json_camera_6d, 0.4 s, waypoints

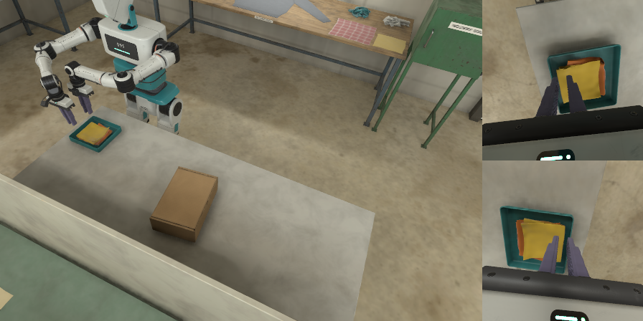R -904 -207 1698, 0 63 78, -90 -33 27, 18. L -849 -277 1764, -5 70 71, 91 33 -26, 18. Base. Camera 1327, 7 -65 -75
{"right": {"position": [-0.904, -0.207, 1.698], "rotation": [-0.426, 0.702, -0.571, -0.905, -0.332, 0.266], "gripper": 0.018}, "left": {"position": [-0.849, -0.277, 1.764], "rotation": [0.421, -0.628, 0.655, 0.906, 0.332, -0.264], "gripper": 0.018}, "base": [0.000, 0.000, 0.000]}

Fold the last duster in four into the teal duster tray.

{"right": {"position": [-0.916, -0.236, 1.685], "rotation": [-0.425, 0.695, -0.580, -0.905, -0.350, 0.243], "gripper": 0.074}, "left": {"position": [-0.808, -0.293, 1.744], "rotation": [0.422, -0.635, 0.647, 0.904, 0.348, -0.247], "gripper": 0.055}, "base": [0.000, 0.000, 0.000]}
